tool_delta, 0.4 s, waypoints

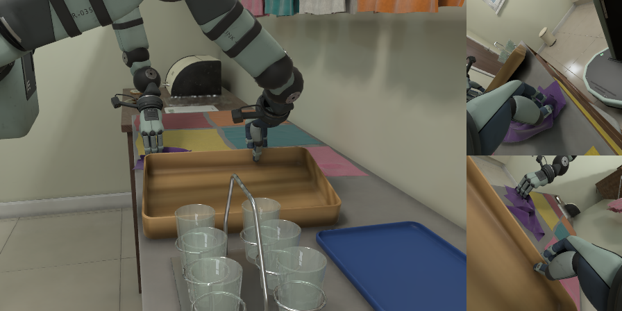R 46 271 881, -1 99 11, -28 -11 95, 0, tips 13 34 104, 17 45 105, 4 44 105, -11 43 102. L -210 325 1051, 0 100 0, -27 0 96, 0, tips 15 -39 101, 16 -51 105, 3 -37 105, -9 -35 100. Base. Camera 342, 0 29 96, 100 0 0

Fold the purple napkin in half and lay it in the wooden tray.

R500500496498500499500t500526486i499483492m500492496r501497499 L500502500500500500501t501483490i500514494m501507495r500500500 B500500500
